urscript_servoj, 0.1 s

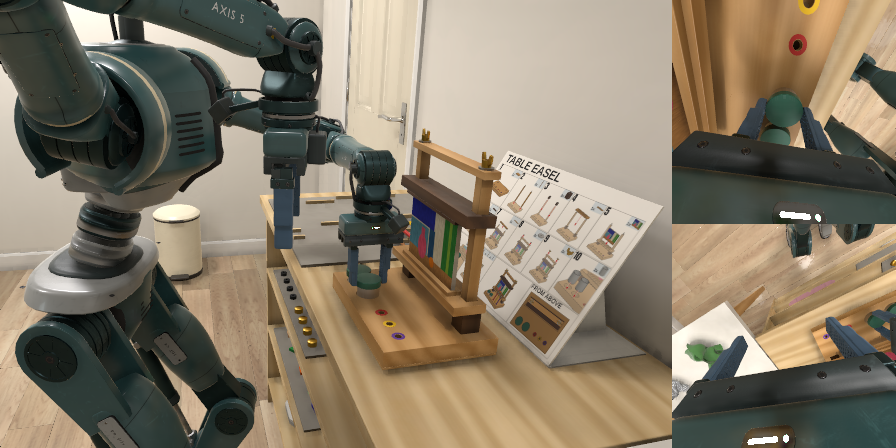R joints -11 125 25 134 122 -74 51, 302 -264 266, 0 0 -100, 0 100 0, 110. L joints 70 15 -82 93 -109 93 1, 429 7 68, 0 0 -100, -97 -26 0, 48. Torso joints 394. Base. Camera 355 -891 483, 1 94 -33, 100 0 4
servoj([-0.1983, 2.1783, 0.4340, 2.3376, 2.1342, -1.2939, 0.8816]) # right
rq_move(0) # right
servoj([1.2207, 0.2699, -1.4390, 1.6207, -1.9081, 1.6191, 0.0136]) # left
rq_move(144) # left
set_torso([0.394])
set_base([0.000, 0.000, 0.0000])

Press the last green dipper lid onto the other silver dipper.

servoj([1.2215, 0.2691, -1.4388, 1.6189, -1.9052, 1.6207, 0.0128]) # left
rq_move(167) # left
set_base([0.000, 0.000, -0.0001])
